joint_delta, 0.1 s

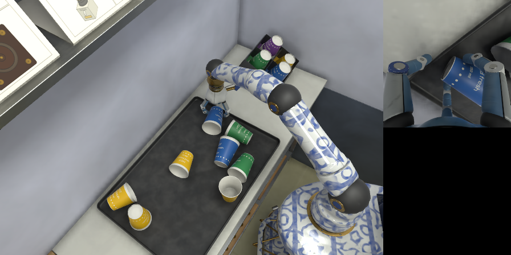R joints 43 53 0 62 -1 65 -126, 500 -409 40, -1 -2 -100, 9 100 -2, 71, tips 0 -43 147, 38 22 147, -38 22 146. Torso joints 461. Base. Camera 399 397 1111, 15 -54 -83, -98 -16 -7

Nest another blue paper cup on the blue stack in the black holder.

R500500500501500498500493t500503499i495497499m505497499 B500500500
